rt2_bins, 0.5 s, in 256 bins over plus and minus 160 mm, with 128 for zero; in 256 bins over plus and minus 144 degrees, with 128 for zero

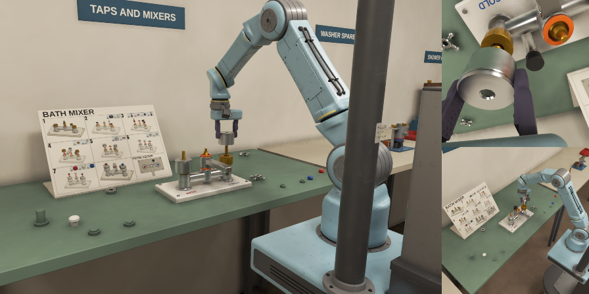R 580 28 185, 0 1 -100, 17 99 1, 53. Base. Camera -388 697 397, 80 -56 -21, -57 -82 1

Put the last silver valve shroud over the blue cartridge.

0 128 128 85 128 128 128 99 128 128 128
